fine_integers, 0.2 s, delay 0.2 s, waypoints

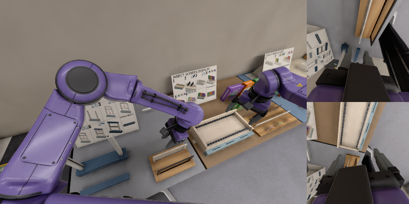R 465 -390 321, 0 0 -100, -64 -77 0, 94. L 349 -48 244, -13 32 -94, -91 -41 -2, 36. Base. Camera 128 4 773, 66 4 -75, 6 -100 0
46494,-39008,32143,29520,-10715,-3,9400,34890,-4774,24427,-24451,15738,4228,3635,0,0,0

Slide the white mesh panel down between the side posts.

46465,-39026,32167,29593,-10686,-39,9400,35503,-8344,16027,-25837,16885,1275,3635,57,-2,-5
